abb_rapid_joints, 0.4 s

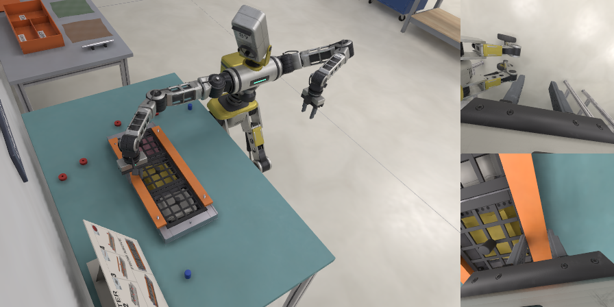R joints 74 96 -72 54 90 -92 -41, 244 -726 63, 2 0 -100, 0 -100 0, 40. L joints 128 48 -110 126 -64 84 -18, 329 163 142, 0 0 -100, 100 1 0, 50. Torso joints 353. Base. Camera 1198 -1005 1267, -53 43 -73, 55 83 9
T_ROB_R: MoveAbsJ [74.1,96.1,-71.7,54.2,90.5,-92.3,-41.4], vmax, fine, tool0;
T_ROB_R: g_MoveTo 39.7;
T_ROB_L: MoveAbsJ [128.2,48.0,-109.9,125.7,-64.3,83.8,-17.9], vmax, fine, tool0;
T_ROB_L: g_MoveTo 49.9;
Set_torso [353.2];
Set_base [0.0,0.0,0.0];

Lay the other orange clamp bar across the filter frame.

T_ROB_R: MoveAbsJ [73.1,95.6,-73.1,53.9,91.2,-91.1,-41.1], vmax, fine, tool0;
T_ROB_R: g_MoveTo 20.1;
T_ROB_L: MoveAbsJ [128.2,47.9,-109.9,125.6,-64.3,83.7,-17.8], vmax, fine, tool0;
Set_base [-0.2,0.0,0.0];
